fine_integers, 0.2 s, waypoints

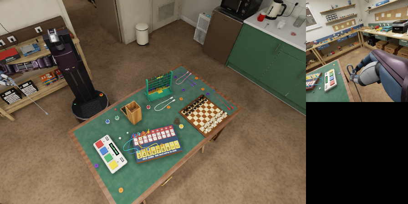R 477 -352 562, 44 69 -57, 84 -54 0, 1, tips 13 30 105, 13 51 106, 6 37 55, -8 35 49, -18 34 44. Base. Camera 1648 172 1472, -53 26 -81, 44 90 0
47656,-35184,56204,-21449,-11769,-11194,98,1274,3040,10471,1288,5063,10633,570,3733,5496,-807,3505,4854,-1846,3431,4393,0,0,0

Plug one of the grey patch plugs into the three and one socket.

47675,-35148,56213,-21451,-11767,-11190,0,1386,3807,10249,1397,4226,10400,567,3735,5509,-814,3504,4862,-1784,3507,4368,1411,-5588,635
